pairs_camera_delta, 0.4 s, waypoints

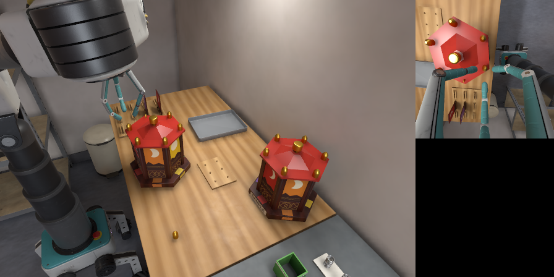R -261 -82 769, -1 78 62, -100 -3 2, 40, tips 0 -26 200, 23 13 199, -23 13 199. Camera 674, 1 -78 -63

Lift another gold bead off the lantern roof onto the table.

position x=+0 y=+7 z=+6 rotation rx=+0.3 ry=+0.0 rz=+0.0 grip=-5 thumb thumb_x=+0 thumb_y=+5 thumb_z=+0 index index_x=-3 index_y=-2 index_z=+0 middle middle_x=+4 middle_y=-2 middle_z=+0
